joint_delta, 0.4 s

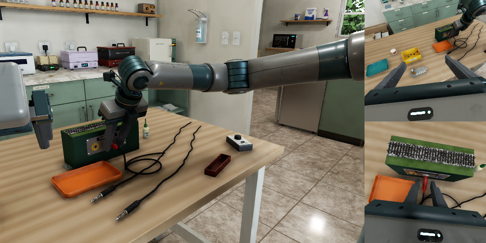R joints 74 7 -78 80 -136 92 79, 751 27 64, 47 -9 -88, -19 -98 0, 34. L joints 10 52 33 128 -98 90 -2, 525 436 254, 72 -40 -56, -47 -88 3, 128. Torso joints 657. Camera 160 551 391, 52 -80 -31, -83 -55 2

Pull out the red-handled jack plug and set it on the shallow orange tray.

R499501499507500505505466 L500500500500500500501500
